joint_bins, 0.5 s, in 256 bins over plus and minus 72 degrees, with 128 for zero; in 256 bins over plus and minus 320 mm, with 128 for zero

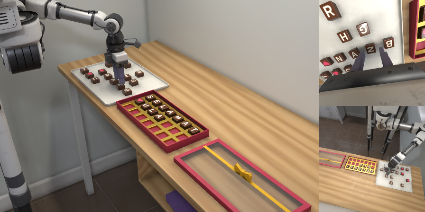R joints -85 100 100 124 -93 -76 -33, 608 164 50, 1 -1 -100, -8 -100 1, 42. Torso joints 601. Base. Camera 63 -1114 706, 43 76 -50, 86 -51 -4

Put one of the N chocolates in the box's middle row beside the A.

129 126 131 127 131 129 129 98 128 128 128 128
